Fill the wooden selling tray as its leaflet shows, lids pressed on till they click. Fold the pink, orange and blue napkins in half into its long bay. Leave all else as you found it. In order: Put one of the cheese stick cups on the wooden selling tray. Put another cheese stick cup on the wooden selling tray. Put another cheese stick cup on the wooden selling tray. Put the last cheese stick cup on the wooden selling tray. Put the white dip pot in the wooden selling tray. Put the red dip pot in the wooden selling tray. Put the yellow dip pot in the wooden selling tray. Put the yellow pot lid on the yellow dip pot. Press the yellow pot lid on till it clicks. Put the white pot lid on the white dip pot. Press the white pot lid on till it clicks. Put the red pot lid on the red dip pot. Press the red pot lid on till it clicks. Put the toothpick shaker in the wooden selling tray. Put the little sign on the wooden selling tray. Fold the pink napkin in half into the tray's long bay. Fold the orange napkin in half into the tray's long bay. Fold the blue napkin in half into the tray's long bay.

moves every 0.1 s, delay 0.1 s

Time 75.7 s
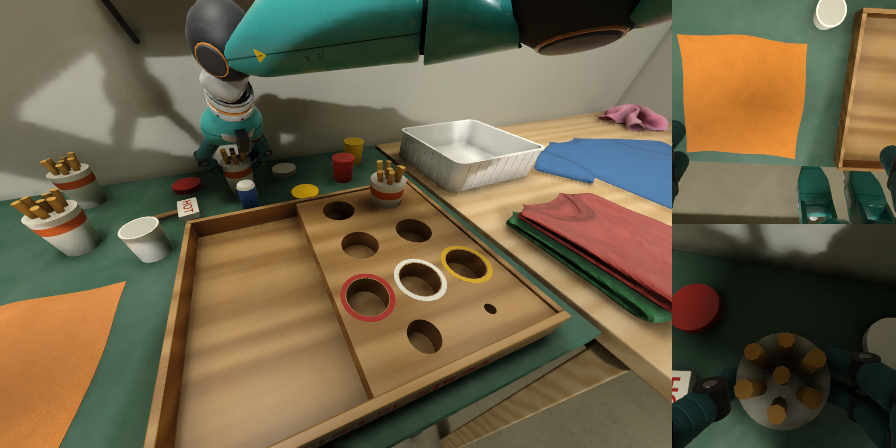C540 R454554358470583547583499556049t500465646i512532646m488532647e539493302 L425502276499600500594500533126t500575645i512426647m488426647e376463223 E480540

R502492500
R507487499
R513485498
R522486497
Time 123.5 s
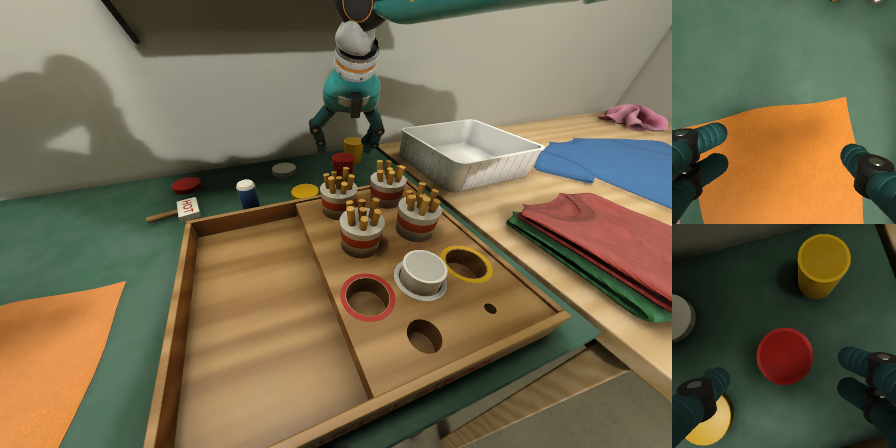C540 R506548367495591542599499512072t500455646i512544647m488544646e574484308 L405532289497599517600501507077t500548645i512454646m488454646e373470213 E480540

R499515507t500500499i500499500m500499500
R499514507i500499500
R500513506i500501500
R500510504
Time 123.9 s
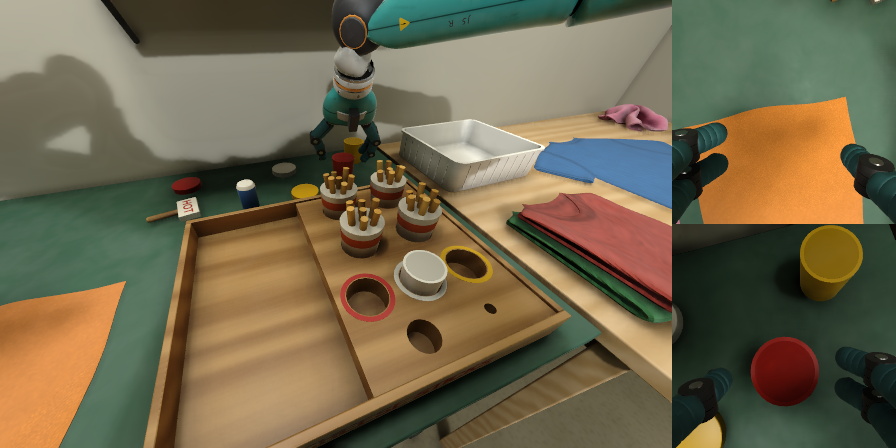C540 R506554370495591542599499512070t500456645i512543647m488543647e571487307 L405532289497599517600501507077t500548645i512454646m488454646e373470213 E480540

R499506503t500500501
R500502502
hold
R500500500
hold
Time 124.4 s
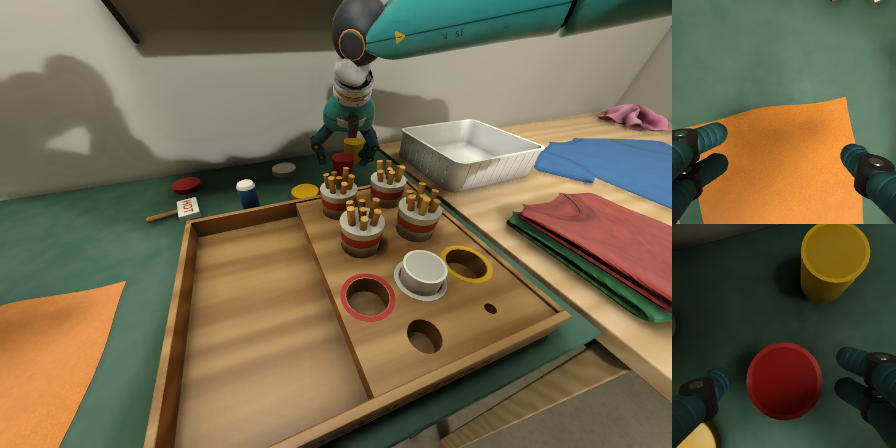C540 R506557371495591542599499512070t500456646i512543647m488543647e570488307 L405532289497599517600501507077t500548645i512454646m488454646e373470213 E480540

Rt500504500i500496500m500496500
Rt500505500i500495500m500495500
Ri500495500m500495500
Rt500505500i500495500m500495500
Rt500505500i500495500m500495500
Rt500505500i500495500m500495500
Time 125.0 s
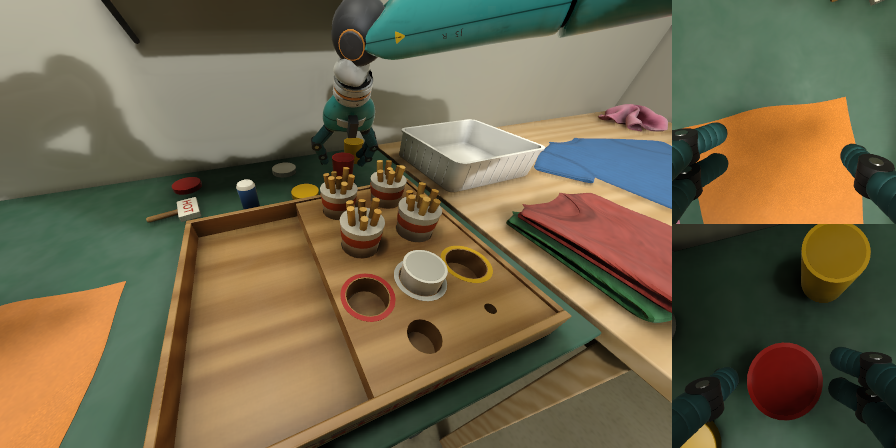C540 R506557371495591542599499512060t500461646i512538647m488538647e570488307 L405532289497599517600501507077t500548645i512454646m488454646e373470213 E480540

Rt500505500i500495500m500495500
Rt500505500i500495500m500495500
Rt500506500i500495500m500495500
Rt500506500i500495500m500495500
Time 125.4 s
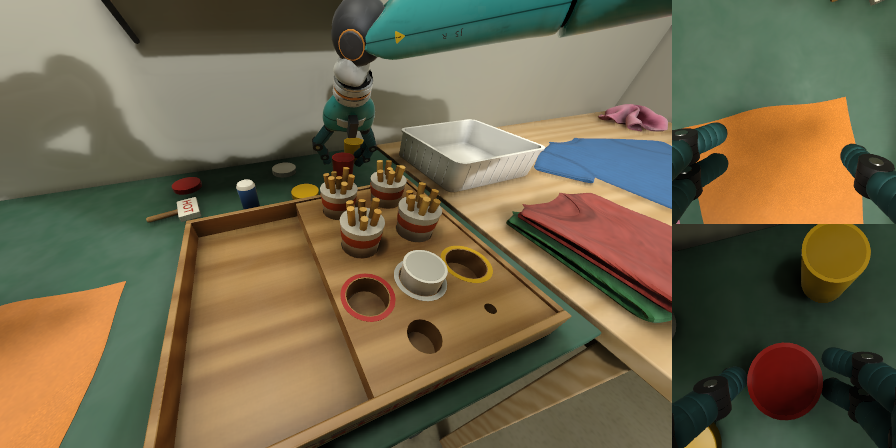C540 R506557371495591542599499512049t500467646i512533647m488532647e570488307 L405532289497599517600501507077t500548645i512454646m488454646e373470213 E480540

Rt500506500i500495500m500495500
Rt500501499i500495500m500499500
Rt500504498i500498499m500498499
Rt500508498i500496499m500495499
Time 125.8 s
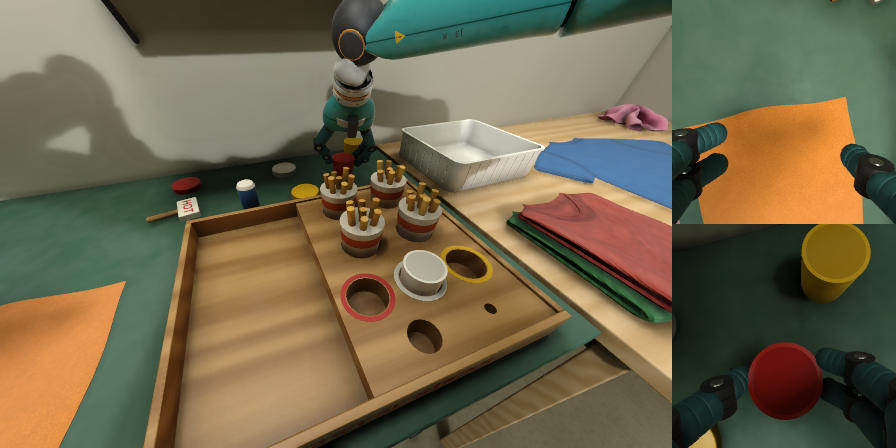C540 R506557371495591542599499512043t500469646i512529647m488530647e570488307 L405532289497599517600501507077t500548645i512454646m488454646e373470213 E480540

Rt500509498
Ri500495499
Rm500494499
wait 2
R499497498
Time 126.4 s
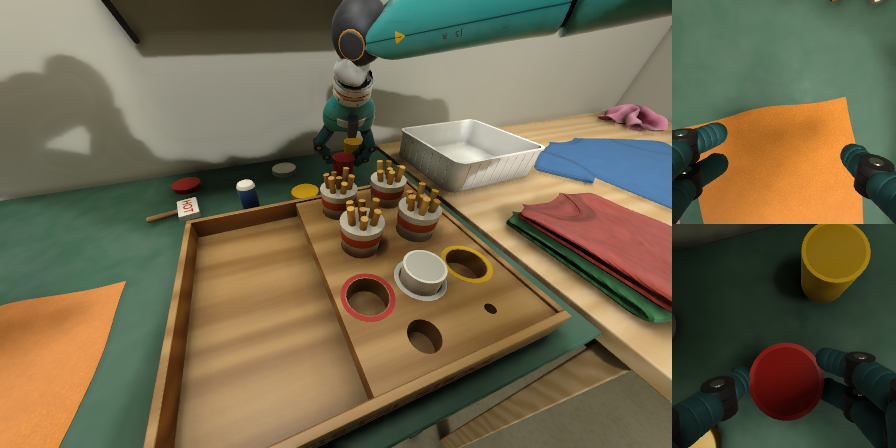C540 R506557371495591542599499512041t500471645i512529647m488530647e570488307 L405532289497599517600501507077t500548645i512454646m488454646e373470213 E480540

R498493495
R495488490500501500500
R492484485500502500500
R487482480500503500500
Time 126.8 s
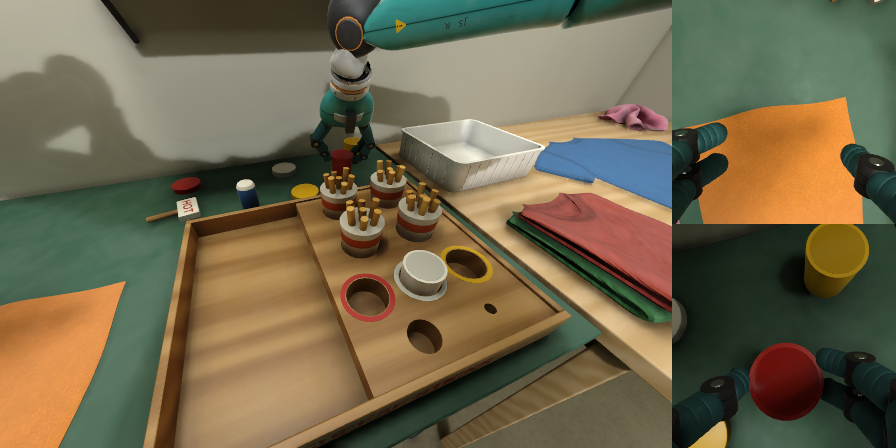C540 R504553368496591542599499511041t500471645i512529647m488530647e570487307 L405532289497599517600501507077t500548645i512454646m488454646e373470213 E480540

R484483476500505500500
R481484474500506500500
R479485474500506500500
R477486475499508500500
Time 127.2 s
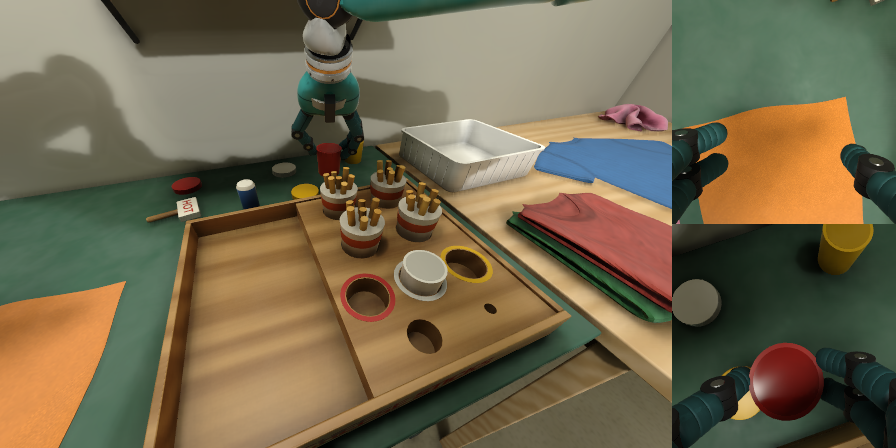C540 R496545357499590543600500503041t500471645i512529647m488530647e567484308 L405532289497599517600501507077t500548645i512454646m488454646e373470213 E480540

R474486476499510500500
R472487478500510500500
R471488479500510500500
R473490478500510500500
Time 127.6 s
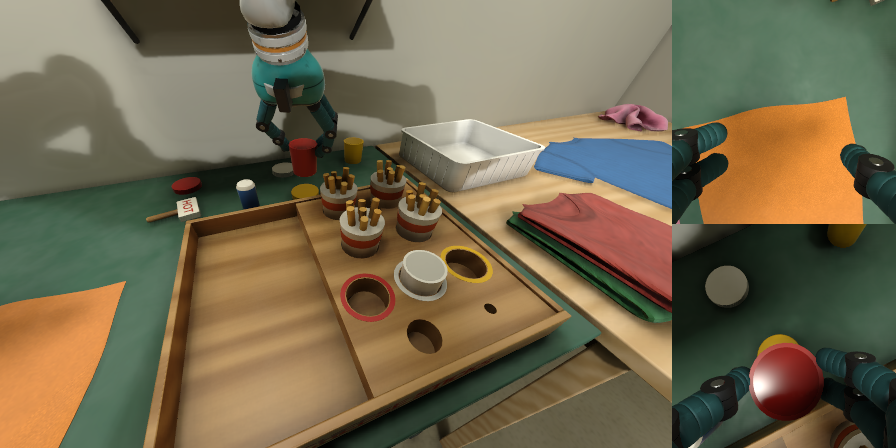C540 R486540348504590543600500490041t500471645i512529647m488530647e558483309 L405532289497599517600501507077t500548645i512454646m488454646e373470213 E480540

R476492477500510500500
R482497475500511499500
R486499472500512500500
R490501468500512500500
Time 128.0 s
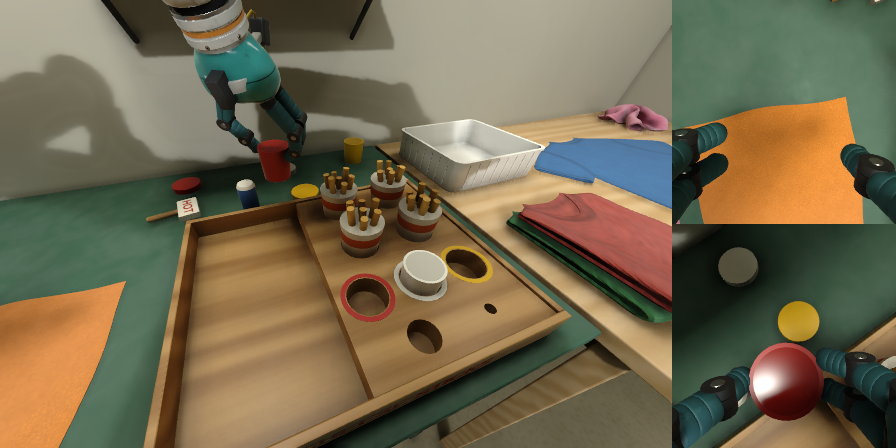C540 R476537338512590541597499474041t500471645i512529647m488530647e545483307 L405532289497599517600502507077t500548645i512454646m488454646e373470213 E480540

R493501465500511500500e484500495
R496501463500511500500e486493497
R500501462500512500500e488487499
R505502464499512500500e491486500
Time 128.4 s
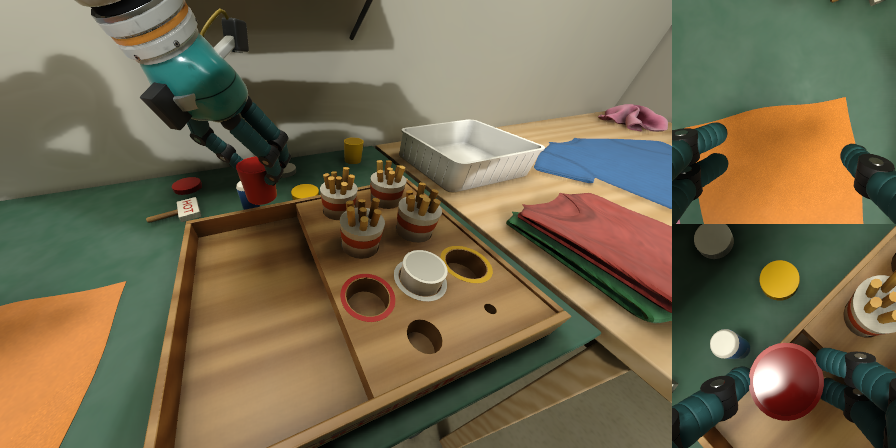C540 R474538320519590539590500456041t500471645i512529647m488530647e536481305 L405532289497599517600501507077t500548645i512454646m488454646e373470213 E480540

R508502466499512500500e494485501
R512502467500511500500e496484501
R516503467500510500500e498484502
R519503467499510500500e499483502
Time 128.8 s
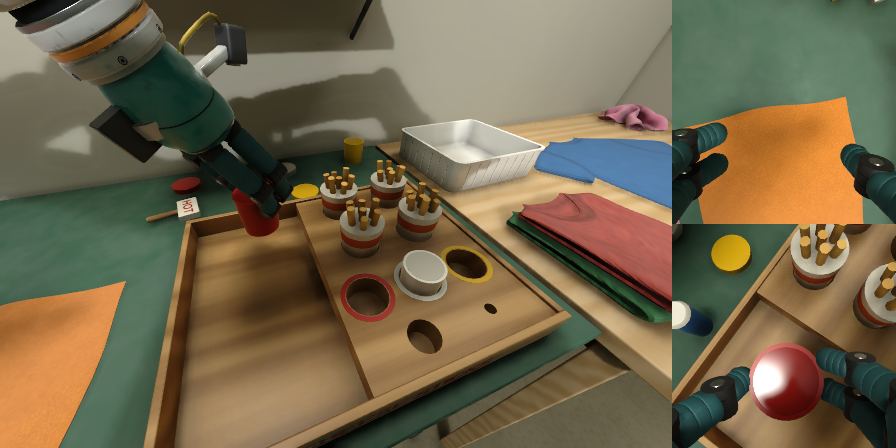C540 R477538307524590536583501444041t500471645i512529647m488530647e535476305 L405532289497599517600501507077t500548645i512454646m488454646e373470213 E480540

R520504468499510500500e499483501
R521504472500510500500e499481501
R522504475499509499500e499482501
R523505480499508499500e505490502
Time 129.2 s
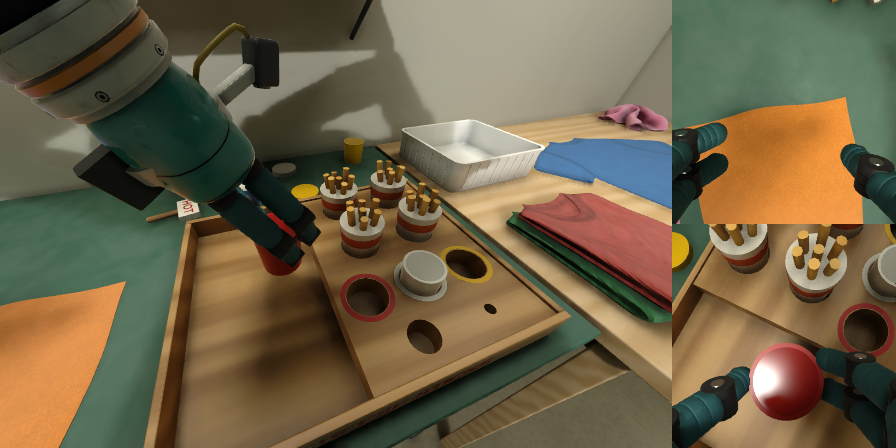C540 R487540293529590532573501431041t500471645i512529647m488530647e534467306 L405532289497599517600501507077t500548645i512454646m488454646e373470213 E480540

R525503486500506500500
R531504492500504500500
R536506496499502500500
R532506500499502500500
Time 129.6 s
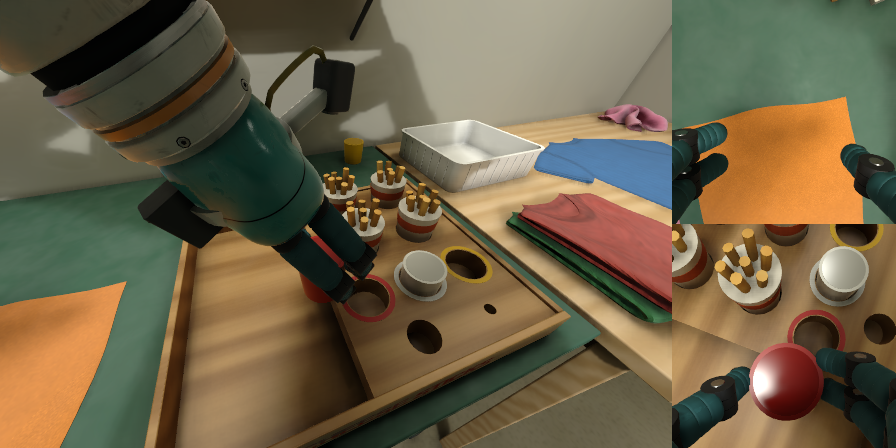C540 R500542288531590530568501427041t500471645i512529647m488530647e543467308 L405532289497599517600501507077t500548645i512454646m488454646e373470213 E480540

R525507502
R517507503
R509506502
R504504501
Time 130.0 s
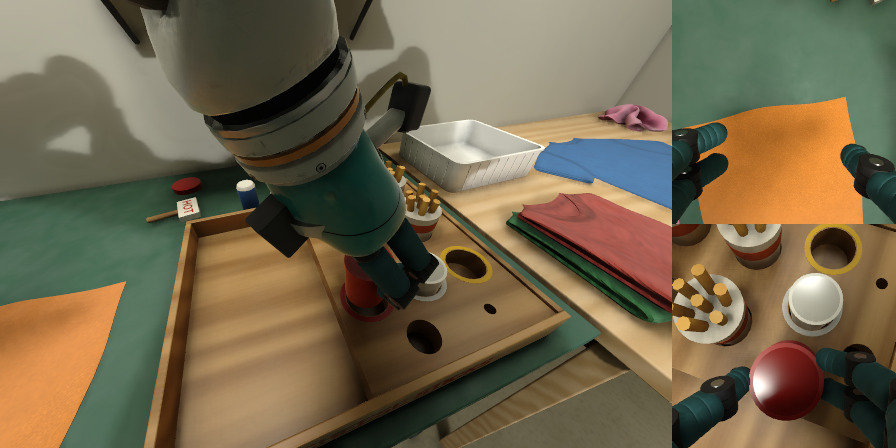C540 R508545289531591529567501426041t500471645i512529647m488530647e550468310 L405532289497599517600501507077t500548645i512454646m488454646e373470213 E480540

hold
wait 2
R499501500
R499503500t500506499
R500507500
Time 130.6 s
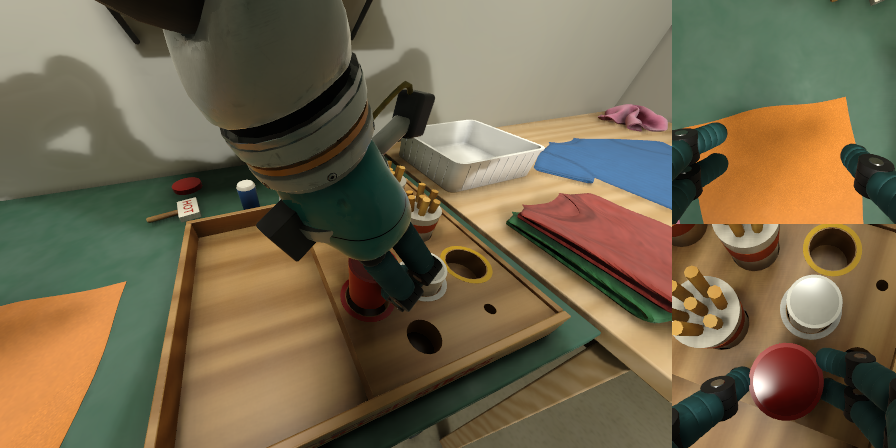C540 R508546289531590529567501426041t500471645i512529647m488530647e550469310 L405532289497599517600501507077t500548645i512454646m488454646e373470213 E480540

R500509500
R500511500
R500511500
R500511500
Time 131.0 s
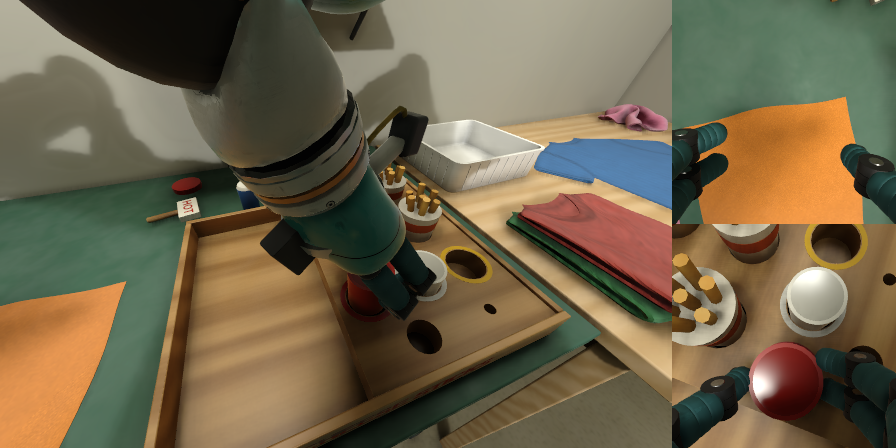C540 R508550289531590529568500426041t500471646i512529647m488529647e549471309 L405532289497599517600501507077t500548645i512454646m488454646e373470213 E480540

R499510500
R499508500
R500505500
R500502500
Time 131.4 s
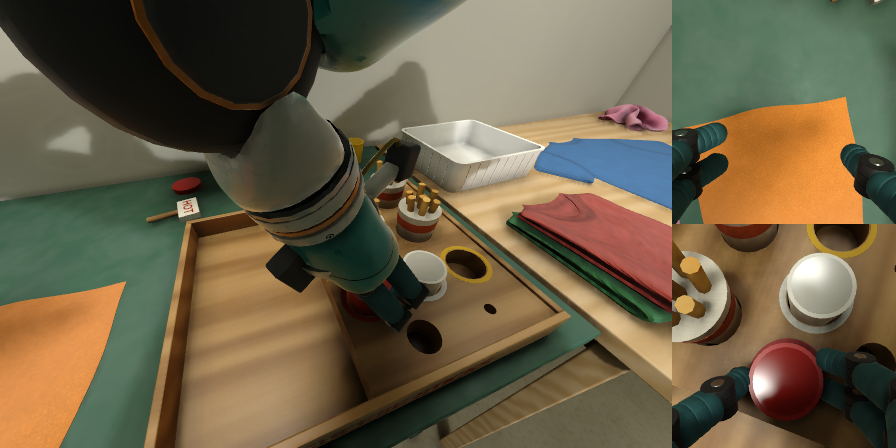C540 R508554289531590529567500426041t500471646i512529647m488529647e549474309 L405532289497599517600501507077t500548645i512454646m488454646e373470213 E480540

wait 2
Rt500503499i500498499m500497499
Rt500500501i500500501m500500501
Rt500498500i500502500m500502500
R500501500t500497500i500503500m500503500
Rt500496500i500504500m500504500
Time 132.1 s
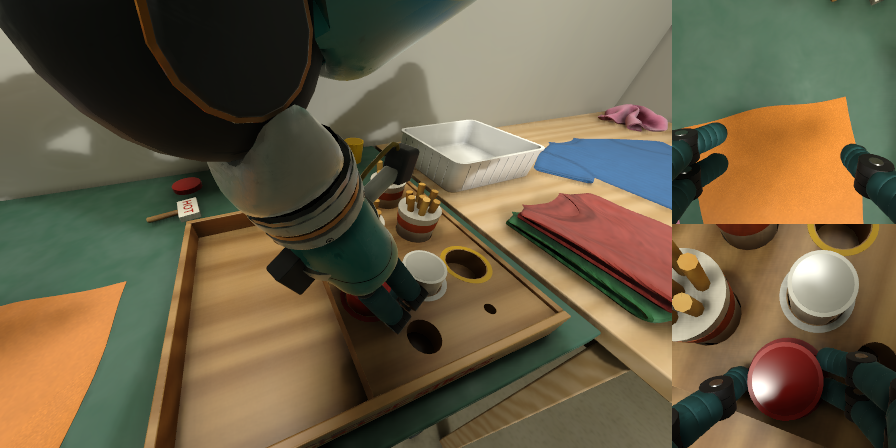C540 R508554289531590529567500426044t500469646i512530647m488531647e549474309 L405532289497599517600501507077t500548645i512454646m488454646e373470213 E480540

Rt500492500i500508500m500508500
Rt500492500m500508500
Rm500508500
Ri500503500m500504500
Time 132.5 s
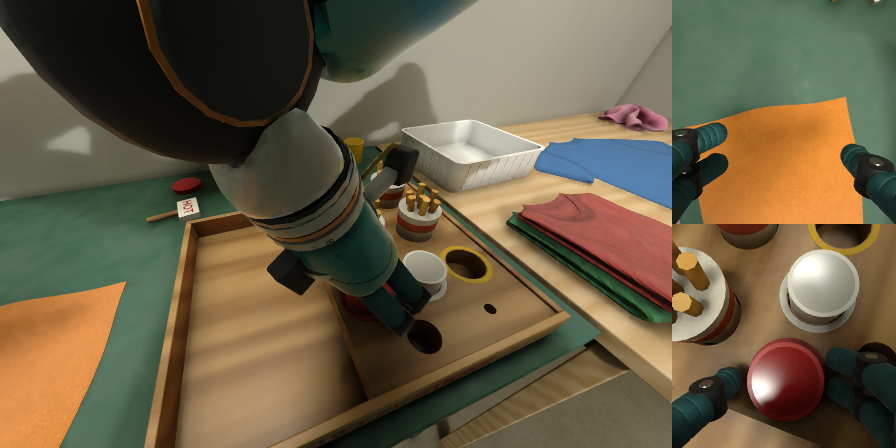C540 R508555289531590529567500426059t500461646i512537647m488538647e549474309 L405532289497599517600501507077t500548645i512454646m488454646e373470213 E480540

Rm500501500
Rm500499500
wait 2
R498496498i500501500
R496490496t500498500i500503500m500502500
R494480494
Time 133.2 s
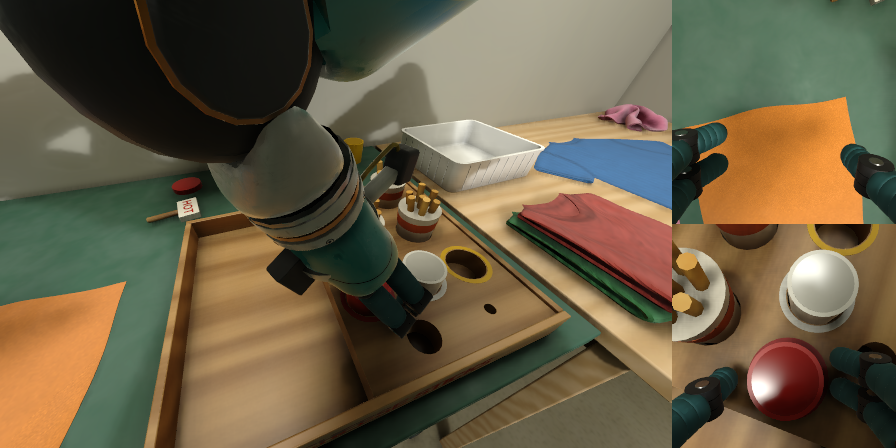C540 R508554289531590529567500426062t500460646i512539647m488539647e549474309 L405532289497599517600501507077t500548645i512454646m488454646e373470213 E480540

R494470494t500497500i500503500m500503500
R498459500e500470502
R503455505500499500500t500497500i500502500m500503500e505455501
R506467510500495500500i500502500m500502500e509461500
